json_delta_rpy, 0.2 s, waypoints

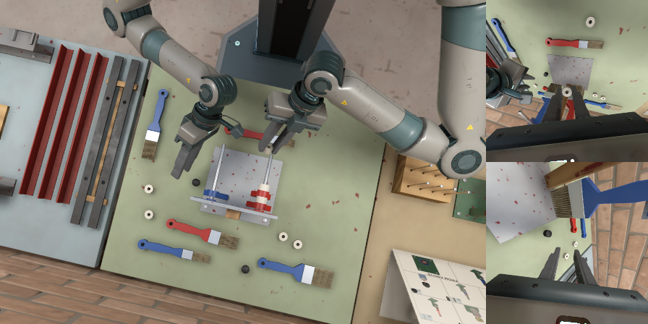R 536 -201 98, 70 -26 -67, 58 -34 74, 35. L 441 8 182, 50 -27 -83, -7 94 -35, 23. Base. Camera 594 -15 1166, -10 -3 -99, -22 98 -1

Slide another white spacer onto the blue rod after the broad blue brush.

{"right": {"position": {"x": 102.0, "y": 2.0, "z": -20.0}, "rotation": {"roll": 19.6, "pitch": 26.4, "yaw": 18.6}}, "left": {"position": {"x": -16.9, "y": -85.7, "z": 35.0}, "rotation": {"roll": -26.4, "pitch": -12.7, "yaw": 13.9}, "grip": 0.00}, "base": {"forward": -0.4, "left": -0.2, "turn_left": 0.0}}
